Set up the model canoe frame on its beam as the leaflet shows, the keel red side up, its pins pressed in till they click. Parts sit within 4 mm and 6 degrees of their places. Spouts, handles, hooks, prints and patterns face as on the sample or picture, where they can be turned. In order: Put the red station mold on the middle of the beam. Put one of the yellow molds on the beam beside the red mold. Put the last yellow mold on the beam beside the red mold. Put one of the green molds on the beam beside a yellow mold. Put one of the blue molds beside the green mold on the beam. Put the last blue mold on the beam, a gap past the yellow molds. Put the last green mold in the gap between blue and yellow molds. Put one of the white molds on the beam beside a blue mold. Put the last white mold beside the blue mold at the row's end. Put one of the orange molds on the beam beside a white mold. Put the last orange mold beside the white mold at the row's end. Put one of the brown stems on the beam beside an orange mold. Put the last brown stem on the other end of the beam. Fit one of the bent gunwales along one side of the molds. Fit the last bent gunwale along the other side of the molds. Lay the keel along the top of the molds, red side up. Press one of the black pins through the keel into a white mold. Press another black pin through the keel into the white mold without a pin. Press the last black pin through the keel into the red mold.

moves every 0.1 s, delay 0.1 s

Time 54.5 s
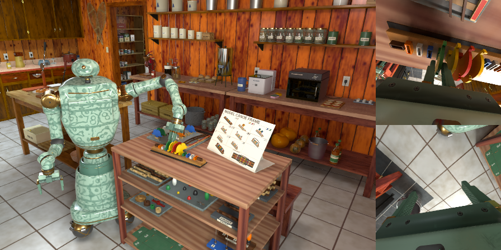C520 R294742614501600500592500538110e279693685 L475675644475590465580499440016e464590722

hold
hold
hold
hold
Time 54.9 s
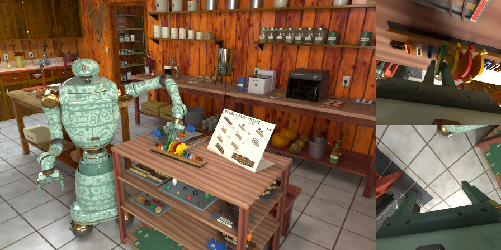C520 R294742614501600500592500538110e279693685 L475675644475590465580499440016e464590722

hold
hold
hold
hold
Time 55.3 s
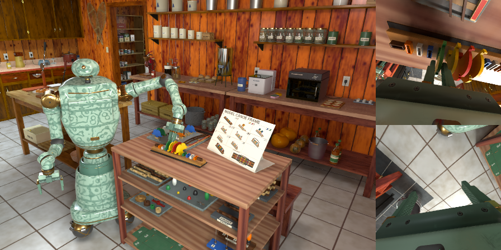C520 R294742614501600500592500538110e279693685 L475675644475590465580499440016e464590722

hold
hold
hold
L499489500
